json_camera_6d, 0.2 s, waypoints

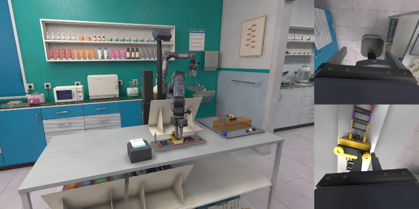R 139 201 1122, 2 97 23, 63 17 -76, 24. L 419 -342 2056, 1 97 23, 26 22 -94, 110. Base. Camera 537, -1 -97 -23
{"right": {"position": [0.139, 0.201, 1.122], "rotation": [0.779, -0.159, 0.607, 0.627, 0.167, -0.761], "gripper": 0.024}, "left": {"position": [0.419, -0.342, 2.056], "rotation": [0.965, -0.073, 0.251, 0.261, 0.222, -0.939], "gripper": 0.110}, "base": [0.000, 0.000, 0.000]}

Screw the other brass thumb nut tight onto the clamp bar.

{"right": {"position": [0.139, 0.201, 1.122], "rotation": [0.930, -0.101, 0.354, 0.368, 0.207, -0.907], "gripper": 0.014}, "left": {"position": [0.419, -0.342, 2.056], "rotation": [0.965, -0.073, 0.251, 0.261, 0.221, -0.940], "gripper": 0.110}, "base": [0.000, 0.000, 0.000]}
